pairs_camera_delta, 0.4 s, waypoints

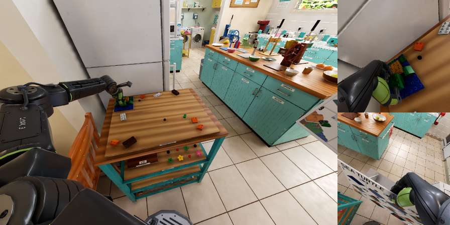R 642 -35 147, -35 53 77, 93 12 34, 0, tips 15 40 124, 20 53 126, 3 53 126, -13 51 122, -27 51 109. L -322 -73 782, 0 74 67, 25 65 -72, 20, tips 17 -22 107, 17 -70 108, 6 -44 67, -10 -41 60, -21 -41 54. Base. Head 24 41. Camera 1360, 0 -75 -66

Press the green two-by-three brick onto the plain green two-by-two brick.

R: position x=+0 y=+0 z=-1 rotation rx=+0.0 ry=+0.0 rz=+0.0 grip=+1 thumb thumb_x=+1 thumb_y=+19 thumb_z=-8 index index_x=+0 index_y=-15 index_z=-6 middle middle_x=+0 middle_y=-2 middle_z=-1 ring ring_x=+1 ring_y=-3 ring_z=-1 little little_x=+0 little_y=+0 little_z=+0 | L: position x=-1 y=+2 z=+2 grip=-3 thumb thumb_x=+0 thumb_y=-1 thumb_z=-1 index index_x=+1 index_y=+3 index_z=-1 middle middle_x=+0 middle_y=+0 middle_z=+0 ring ring_x=+0 ring_y=-1 ring_z=+0 little little_x=+1 little_y=+0 little_z=+0
